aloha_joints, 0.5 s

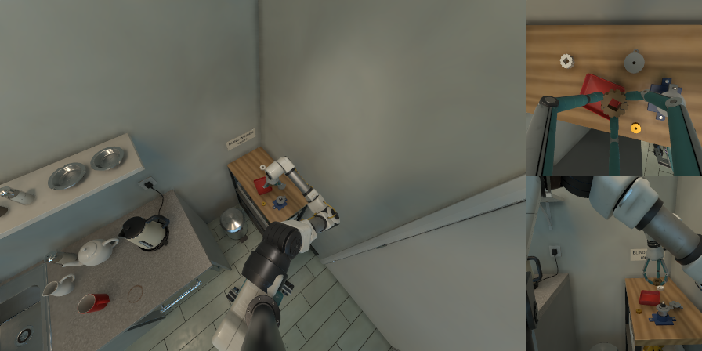R joints -33 40 50 117 -137 97 29, 276 -592 148, 17 -25 -95, -67 68 -29, 42, tips 0 -27 199, 24 14 199, -23 14 199. Torso joints 548. Base. Camera 5 -69 1198, 28 -44 -85, -85 -53 0
[-0.576, 0.703, 0.876, 2.046, -2.392, 1.700, 0.508, 0.24, 0.000, -0.027, 0.199, 0.024, 0.014, 0.199, -0.023, 0.014, 0.199, 0.548, 0.000, 0.000, 0.000]

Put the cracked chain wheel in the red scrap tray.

[-0.341, 0.675, 0.684, 1.807, -2.551, 1.555, 0.869, 0.16, 0.000, -0.018, 0.196, 0.009, 0.006, 0.195, -0.010, 0.006, 0.195, 0.547, 0.000, 0.000, 0.000]
